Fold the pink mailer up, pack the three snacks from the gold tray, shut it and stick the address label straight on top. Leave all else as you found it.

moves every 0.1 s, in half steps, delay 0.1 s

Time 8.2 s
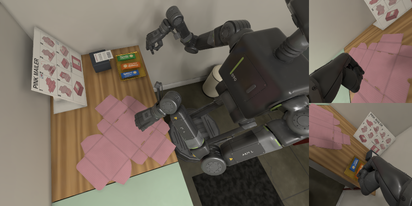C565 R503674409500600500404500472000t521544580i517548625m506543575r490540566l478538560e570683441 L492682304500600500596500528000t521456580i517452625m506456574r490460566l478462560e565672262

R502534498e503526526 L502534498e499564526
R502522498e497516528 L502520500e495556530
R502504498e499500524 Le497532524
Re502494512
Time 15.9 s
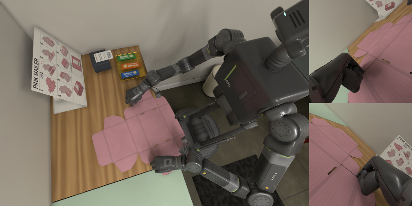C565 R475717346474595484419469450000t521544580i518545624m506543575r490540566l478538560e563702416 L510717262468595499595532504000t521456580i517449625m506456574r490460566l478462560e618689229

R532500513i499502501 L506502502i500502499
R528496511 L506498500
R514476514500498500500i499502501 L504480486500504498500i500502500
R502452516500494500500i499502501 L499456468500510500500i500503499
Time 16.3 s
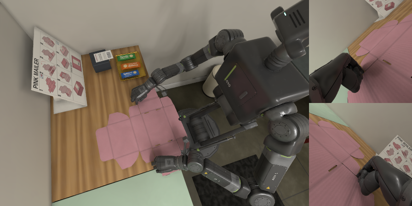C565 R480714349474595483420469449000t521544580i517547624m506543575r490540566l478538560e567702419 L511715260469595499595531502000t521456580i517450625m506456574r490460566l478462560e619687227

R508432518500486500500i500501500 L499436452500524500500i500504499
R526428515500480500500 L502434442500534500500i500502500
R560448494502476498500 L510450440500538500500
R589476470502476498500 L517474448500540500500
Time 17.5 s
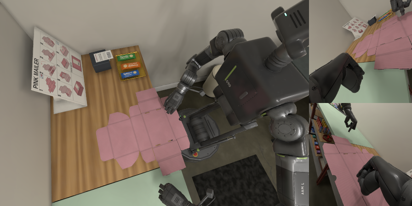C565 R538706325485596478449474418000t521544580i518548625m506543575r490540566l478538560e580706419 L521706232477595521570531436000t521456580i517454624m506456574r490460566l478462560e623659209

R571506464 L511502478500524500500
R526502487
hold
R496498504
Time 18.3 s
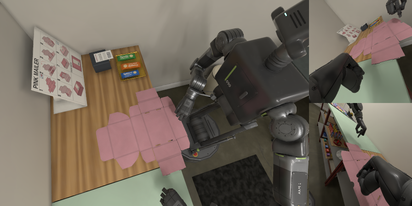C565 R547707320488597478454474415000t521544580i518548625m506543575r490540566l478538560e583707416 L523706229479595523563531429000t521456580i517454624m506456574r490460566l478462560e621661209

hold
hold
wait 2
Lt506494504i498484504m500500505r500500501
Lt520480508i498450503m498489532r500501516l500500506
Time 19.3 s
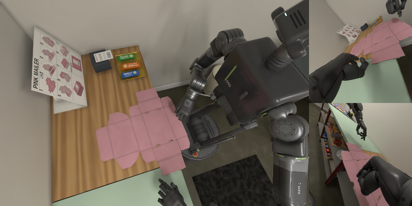C565 R547707320488597478454474415000t521544580i518548625m506543575r490540566l478538560e583707416 L523707229479595523563531429026t557416587i522370611m503380624r485409621l467436602e621661210

Li503492491m501483485r499470483l496460481
Lt495496498i502496495r500490491l501486489
Ri499501500 Lt498499500i501497496m500498498r500494494l502494494
Rt506505504i498516504m500500505r500500501 Lt499500501
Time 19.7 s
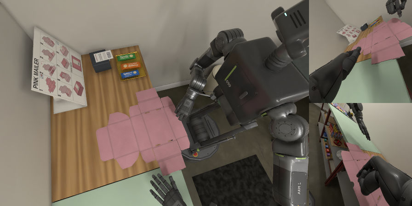C565 R547707320488597478454474415000t521544580i518548625m506543575r490540566l478538560e583707416 L523707229479595523563531429027t556396574i526360601m504348603r483359601l459379587e621661210

Rt520521508i497551502m499511531r499499515l500500506 Lt499500500
Rt529535506i503577487m497554550r496526547l496508530 Lt500500499m500499499
Rt528542496i510575471m498597527r493577546l486545543 Lt500500499m500499498
Rt516541483i510548471m500595492r493597515l480576522 Lt501500500
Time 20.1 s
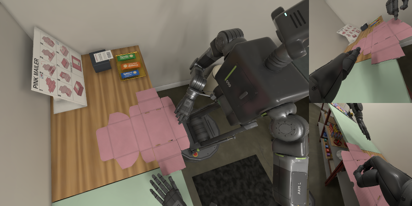C565 R547707320488597478454475415007t547570590i517609623m504575622r488550604l478541582e583707416 L523707229479595523563531429028t555396574i526360601m504346601r483356598l460378585e621661210

Rt505526484i507522481r496572486l485568497
Rt499511491i503506493m501516488r499530483l496540481 Lm500499498
Rt495503499i502502497m500505495r500510491l501514489 Lm500499498
R500504502i501501499m500502498r500506494l502506494 L494502502m500498497
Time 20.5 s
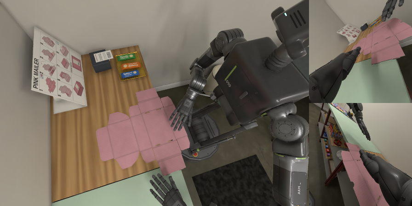C565 R547707320488597478454474415029t558603574i526641601m504652604r482640602l459621588e583707416 L523707229479595523563531429027t556396574i526360601m504349605r483356598l460378585e621661210

R510526508i500501499 L472528507500502500500
R520548515i500501498 L446558511500504500500m500497496e439538524
R527562521500502500500i500501498r500501499 L432574514500504500500
R527562521498502500500 L430572514500504500500
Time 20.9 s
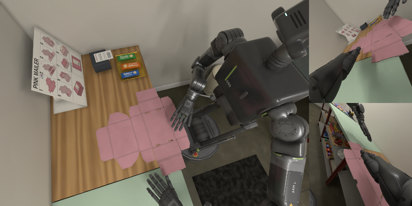C565 R550714322488597478454475415029t555604574i526641601m504653602r482644598l460622585e590705423 L516715230480595524562531428027t556396574i526359601m504349606r483356598l460378585e610668214

R526558517i500503496 L436568514
R522556515 L444558513498502500500
R512548510 L464534513498502500500
R502542504 L482510512
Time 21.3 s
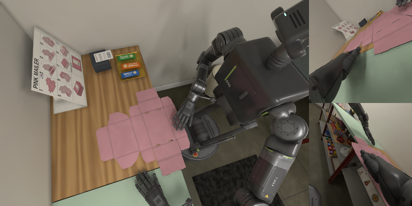C565 R555726326488597477453474416028t555604574i526640601m504653602r482645597l460622585e598702430 L503729233481595525560531426027t556396574i526359601m504349606r483356598l460378585e595674222

R498538500 L492500512
R498536500 L493498520
R498524500i501503496 L481500549
L468498581500502500500
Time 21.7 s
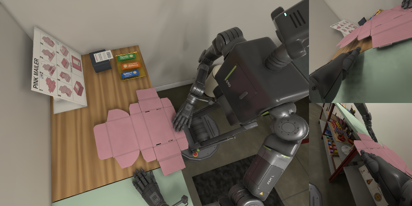C565 R555734325487596477453473416029t555604574i526641601m504654601r482646596l460622585e599701430 L501729237480595524560531426027t556396574i526359601m504349606r483356598l460378585e594675224

Rr500499502 L463498599500504500500e475508521
Rr500498502 L461496601500504500500e471506523
Rr500498502 L463498597e469508527
R500498500r500498502 L464498591500502500500e469510529
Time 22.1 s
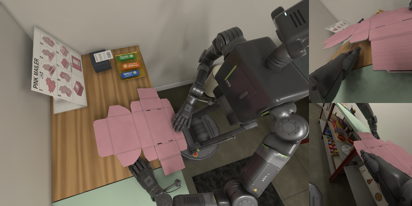C565 R555734326487596477453473416029t555604574i527641600m505654601r482646596l460622585e599701430 L493729257481595525558531425027t556396574i526359601m504349606r483356598l460378585e588677229

R502476500500506500500 L478496561e478506519
R502454496498512500500
R488448488496518500500 L500498500
R469456479496522502500r500500499 Lm500497497
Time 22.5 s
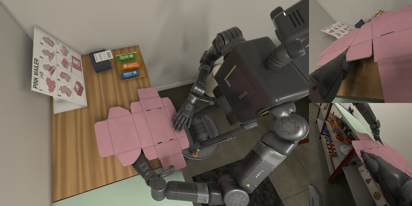C565 R554727324485596476447472420029t555604574i527641600m504654602r482644598l460622585e603703426 L490729267482595525558531424027t556396574i526359601m504349606r483356598l460378585e585677231

R447470469496524504500r500501499 Lm500497496
R427482462496524504500r500501499
R419494460498522502500e464526423
R419504462500520500500e435520446
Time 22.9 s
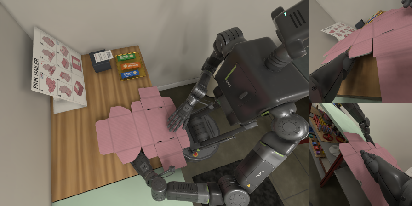C565 R540723317479595477435469431029t555604574i527641600m504654602r482645597l460622585e601709411 L490729267481595525558531424028t556396574i526359601m504347602r483356598l460378585e585677231

R445524477500512500500e445508479
R472540491
R492542498
R498536502
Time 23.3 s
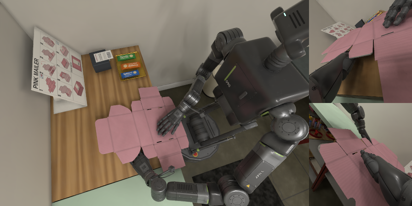C565 R532729313477595477431468435030t555604574i527642599m505655600r482646596l460622585e594709408 L490729267482595525558531424028t556396574i526359601m504347602r483356598l460378585e585677231

R500538502
R498540502i500501498r500498502 L496496502
R486534500506496494500m499496505r500497504 L484496504m501500500
R474526501508494492500i500497503m500494506l500499501 L474496505
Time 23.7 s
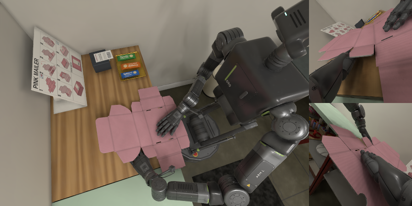C565 R531732313475593475433464435033t555604574i527646594m504657597r482648593l460623585e595709410 L490729267482595524558531424029t555396576i526359601m504347602r483356598l460378585e584677232

R478522503510494492500m500494507 L478496503
R490520502i500496503m501494507r500496505l500500501 L490494502t501499498
Ri500496503m501495506r500495506 Lt502499497
Ri500495503m501494507 Lm499500500
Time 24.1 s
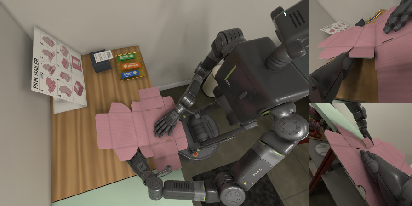C565 R528733312474593474435463433032t555604574i527645595m504656598r482647595l460623585e591709410 L486729267481595524558531424029t555397576i526359601m505347602r483356598l460378585e582677234

Ri500496503r501495506 Lt503499496
Ri500498500m501494507r501494506l500501499
Ri501500498m501493508l500500499
Ri500498500l500500499
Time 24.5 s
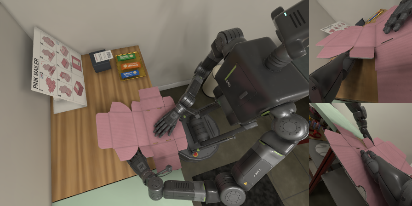C565 R528733312474593474435464433032t555604574i527645592m504656598r482647595l460624585e591709410 L486729267481595524558530424028t556396575i526359601m504347602r483356598l460378585e582677234

Rt501500500i500498502l500499500 L500496502502502500500
Ri500498503m501492509 L496490508500512498500
Rt499501500i500498504l500500501 L490484518496526498500
Rt499500500m501492510r500494507 L489476526494532496500t503500497
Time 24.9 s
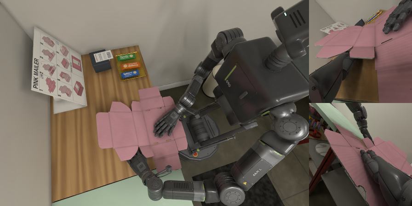C565 R528733312474593475435464433032t556604574i527645593m504656598r482647595l460623584e591709410 L486729268483596524554529421028t555396575i526359601m504347602r483356598l460378585e578675236

Rt499500500i500497504m502491510 L495472530492534496500
Rt498501500i500497504m502490512r501493508 L513464524488526498500
Rt498501500i500497504r501493509l500500499 L532458517486514504500t501500498
Ri500497505r501492509 L552466511488498512500t502500498
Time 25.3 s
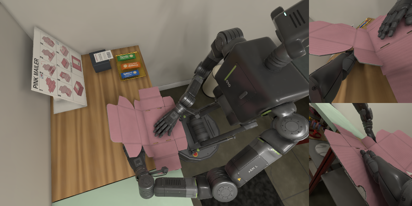C565 R527733313474593474435463433031t555604574i527645594m504656599r483646596l460623585e591709410 L487723272489597520537523410028t555396573i526359601m504347602r483356598l460378585e575671235

Rt501500500m501488512r500493508l500499500 L564480510495486520500e596510431
Ri499496505m501487513r500491509l500500501 L566494510499480524500t505501499
Ri499496505m501488512r500492508 L560504510501478524500t506502500
Rt501500500m502490510 L550510509501480522500
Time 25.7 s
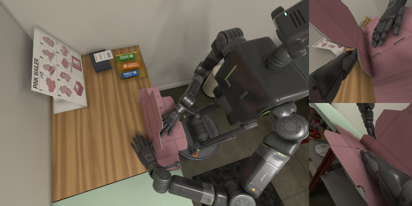C565 R527732312473593474435463434030t555604574i527644596m504654601r482645598l460623585e591709410 L498719274473595514543525413026t552394572i526359601m504347602r483356598l460378585e594674223

Rm502490510r501493507l500500499 L540514507498482518500t506502501
R502522506510500488500m502490510l500501498 L524512505t505502501
Rt501500500m502489510r501494506 L512510504498496504500t504502501
Rt499500500l499501498 Lt507503501
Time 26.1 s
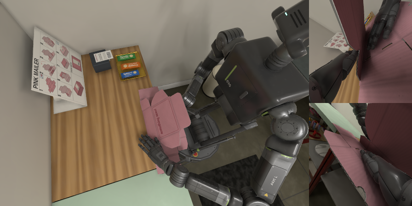C565 R528732312474593474435463434030t556604574i527644597m504654601r482645598l461622587e591709410 L504720275462592511549530418027t553395573i526359601m504347602r483356598l460378585e603675220

Rt499500500i499496504
R504524504t497501500m501488511 L500506500
Rt498501500l500501499 Lt508504501
Rm501488512r500494506l500502498 L484500498498512492500t508504501
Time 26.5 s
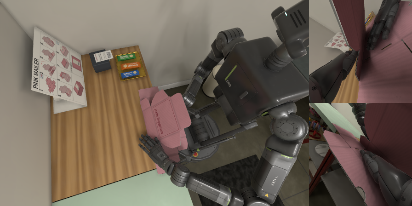C565 R527732312474593474435463434030t555604574i527643597m504653601r482645598l460621587e591709410 L504720275462592511550530419027t554395574i526359601m504347602r483356598l460378585e603675220

Rt502499500l500502497 L464494495499524480500t509504501
Rt501500500i499496505l500501499 L440492492499528474500
L428494488499526474500
R504520506l500500499 L423510480500518482500
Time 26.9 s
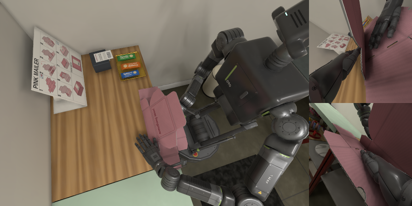C565 R528732312474593474435463434030t556604574i527644597m504654601r482645598l460622586e591709410 L495719273480597516539523411031t561398574i526359600m504347602r483356598l460378585e585672227

R506514506510504488500l500501499 L425532466500506492500t500500501
R510496508510512490500m502488512 L456540437506492498500t496498500
R514476510510518490500i499497504l500500499e515506476 L494530408512484500500t494497500
R508466518512504490500i499497503r500495505l500501499e474500501 L532520407514480502500
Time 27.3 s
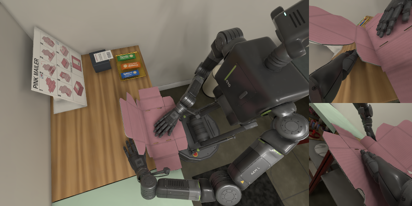C565 R528730313474594476431465436027t556604574i526641600m506651605r483642601l460623585e594710407 L485725264484597520540525412030t560398575i526359600m504347602r483356598l460378585e576672235

R499462526514480488500i500501499m499492507r500501500l500500499 L554510433512480502500
R487466534514460488500i501502497m499495505r500505495 L565508454512480502500
R479466535514452488500i501503496m499505496r500505494l500499501 L569506462512480504500e595516454
R475466533514450488500m499509492 L571504464512482504500
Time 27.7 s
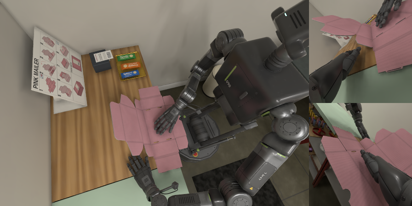C565 R528723318484597482441476423023t556604574i527641599m506641614r483642600l460623585e575705416 L496727251479594527552534421029t556396575i526359600m504347602r483356598l460378585e593676225

R473466527514450490500i500502498 L569502464514482504500
R480476519510466492500i500501499m499506493r500501499 L545502475510488502500
R492488508 L520502491
Rm500503497 L502498502
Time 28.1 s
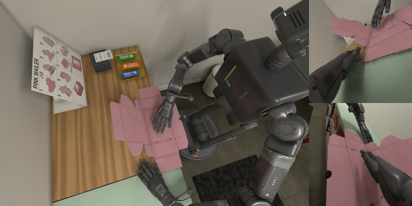C565 R524718323495599487464486408029t556604574i527644597m504651604r483645597l460623585e559698421 L507728244474591531559541430029t556396575i526359600m504347602r483356598l460378585e605677221

R500498502498500500500
R500498502
hold
hold
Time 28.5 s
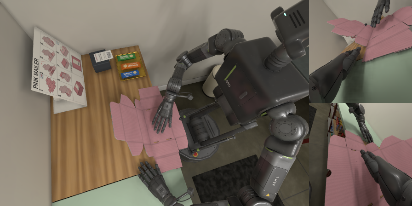C565 R523718323495599487464486408030t556604574i527643597m505654602r483645597l460623585e559698421 L507728245474591531559540430029t556396575i526359600m504347602r483356598l460378585e605677221

hold
R500500502
hold
R500500502
R500500502
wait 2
R500496502 L500496502
R500484502e494480504 L500482502500500502500e502506518
R500466502e490458506 L500464500e503504532
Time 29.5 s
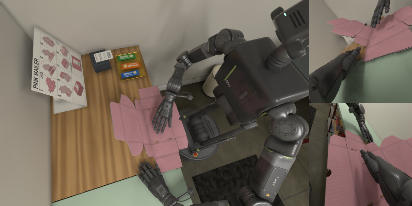C565 R523718323495599487464486408030t556604574i527643597m505654602r483645597l460623585e559697422 L507727245474591531559540430029t556396575i526359600m504347602r483356598l460378585e605677222

R500450502e490444506 L502450502e501494536
R502446502e490444504 L502446502e499484532
R500446502e492446504 L500448502e497478528
R500456502e496450504 L500458502e495474524
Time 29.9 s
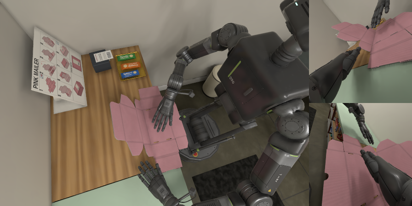C565 R523707323495599487464486408030t556604574i527643597m505654602r483645597l460623585e556685423 L507717245473591531558541430029t556396575i526359600m504347602r483356598l460378585e605674229

R500462500e496452504 L500462502e493474524
R502466500e498452504 L502466500e493476526
R500478502e502462506 L502480502e491482526
Re502482504 Le492494518
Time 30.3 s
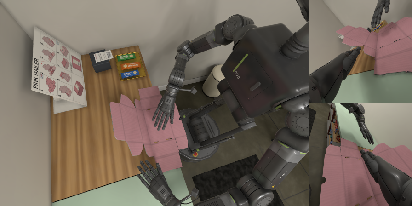C565 R523700323495599487464486408030t556604574i527643597m505654602r483645597l460623585e556675424 L507709244473591531558541430029t556396575i526359600m504347602r483356598l460378585e604670234

R502500502 L500498502500500498500
hold
hold
hold
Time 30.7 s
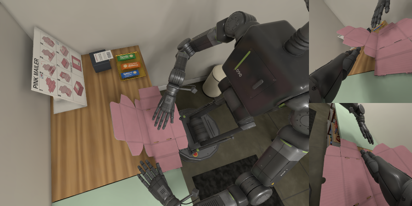C565 R523700323495599487464486408030t556604574i527643597m505654602r483645597l460623585e556675424 L507709245474591532559541430029t556396575i526359600m504347602r483356598l460378585e603670235

Lt500501501i501497497m500502502
Lt498505507i501506506m500527519r500512511l500502503
Lt495513514i502519515m501583519r503560523l503525517
Lt488518516i502523518m501606477r507599495l512569511
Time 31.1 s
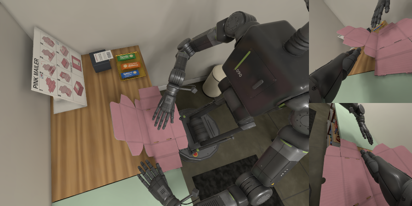C565 R523700323495599487464486408030t556604574i527643597m505654602r483645597l460623585e556675424 L507709245474591531559541430012t553402583i528366607m504384624r483377614l461385592e603670235

Lt479517512i502517511m501578444r507586451l517580476
Lt483510505i501511506m501528450r506542440l512554454
Lt492507502i500509504l507515461
Lt498503499i499507503m500500493l503500486
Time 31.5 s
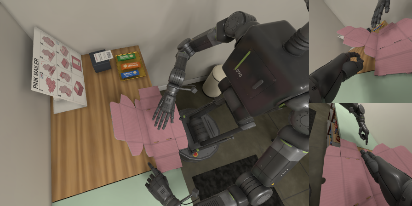C565 R523700323495599487464486408030t556604574i527643597m505654602r483645597l460623585e556675424 L507709245474591531559541430000t533418594i529386620m506461569r491463562l478464560e603670235

Lt500504501m500499495r500499497l501499495
Rt504497501i499498502m500498502
Rt518482511i495491510m499473519r500490510l500498502
Rt521453529i491476520m499426520r502446524l502478515 Ll500499499
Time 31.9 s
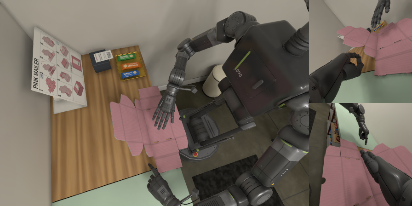C565 R523700323495599487464486408029t562599577i525641600m504646610r483642600l460622586e556675424 L507709245474591531559541430000t533422594i529390621m506460564r491462559l478463555e603670235

Rt500426544i491468523m501401484r506407501l512436513
Rt458412538i494477514m503425454r507414459l517423481
Rt445431521i497488506r504454450l513446459
Rt459460504i499493503m501494482l509482464
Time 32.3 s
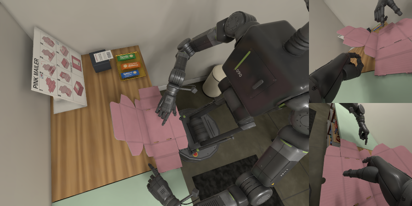C565 R523700323495599487464486408063t530499626i515610622m506544579r490540573l477539568e556675424 L507709245474591531559541430000t533422595i529390621m506460564r491462559l478462555e603670235

Rt478483498m500499493l504499486
Rt490492497r500500495l501500496
R490508506506488500500 L502508506502496502500
R474520517516472498500t498499500r500500498 L502520514504492506500
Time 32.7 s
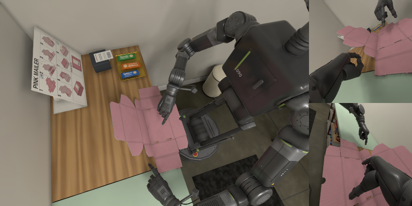C565 R523700323495599488467487407072t516488623i515606624m506544575r490540567l479539560e555674424 L507710245473591532559541431000t533422595i528390621m506460564r491462559l478462555e604670235

R461528523522460497500r500500499l500500499 L503530520506488508500
R457530523522458497500 L501532522506488508500
R456528519520458497500 L503534522508488508500
R458528517522456497500 L503534520508486510500
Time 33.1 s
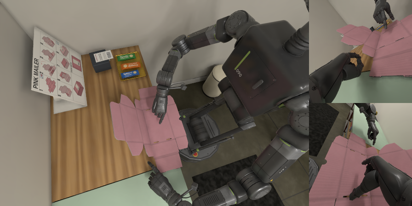C565 R514707328498600503496503400072t515488623i515605624m506544575r490540566l478539559e544667422 L507717249466588534562548438000t533422595i528390621m506460564r491462559l478462555e608676240

R466526513520462499500 L503528520506488508500
R474526509514472500500 L501520522504492506500
R486526506508484500500 L497510524502496504500
R494526504504492500500 L495504524
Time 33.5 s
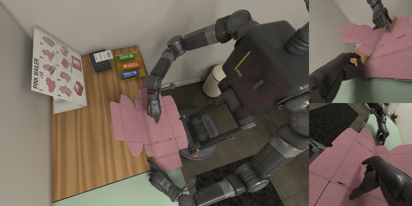C565 R508713330498599514517514402072t515488623i515605624m506544575r490540566l478539559e538664415 L507722253460585534564553444000t533422595i528390621m506460564r491462559l478462555e610679246

R500524502 L495500524
R502524502 L495498522
R504526504 L507490522500502500500
L525476521500504500500
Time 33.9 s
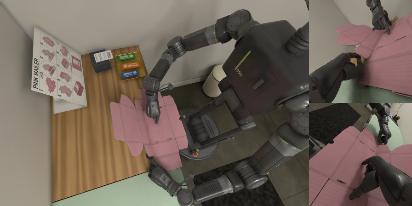C565 R508715330497599510519511402072t515488623i515605624m506544575r490540566l478539559e538665415 L507720259460585535563553444000t533422595i528391622m506460564r491462559l478462555e611680247

R502524502i500501500 L535472525500512500500
L533474527500520500500i501499499
L525476537502518500500
Ri500502499 L519480549
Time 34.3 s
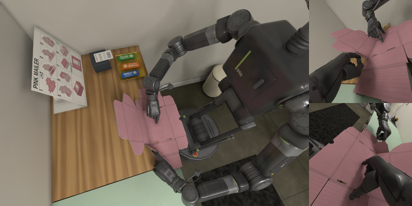C565 R508715330498600509519510402071t515488623i515604624m506544575r490540566l478539559e539665415 L513716265463585538557553438000t533422595i528391621m506460564r491462559l478462555e616680245

Ri500503499 L510484560i501499500
L496488558
Ri500504499 L481494551
Ri500504499 L473500543i502498499
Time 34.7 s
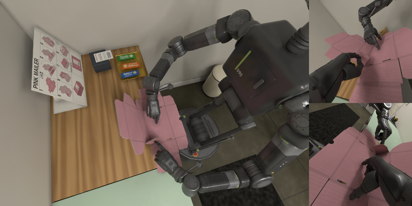C565 R508715330497600509519510402071t515488623i515605624m506544575r490540566l478539559e539665416 L513713277464585539557553437000t533422595i528391622m506460564r491462559l478462555e618682249

L488500504i501497499
L515496448
L542496415500496502500
L558498416504490504500
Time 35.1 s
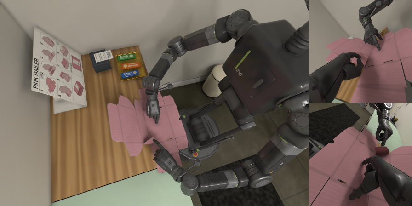C565 R508715330498600509519509402072t515488623i515606624m506544575r490540566l478539559e539665416 L516712270463584539557554438000t533422595i530388621m506460564r491462559l478462555e620681246

L576496438506484506500i499501501
L593492458508478508500i499502501
L604496485510474510500
L606502511510474512500i500501500
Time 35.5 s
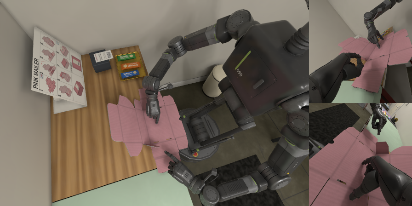C565 R508715330498600509519509402072t515488623i515605624m506544575r490540566l478539559e539665416 L535711261452580537562560450000t533422595i529390622m506460564r491462559l478462555e644681249

L605512541510478514500
L606520565510480516500e619490613
L606526581510480516500
L606526585510482516500e598466633
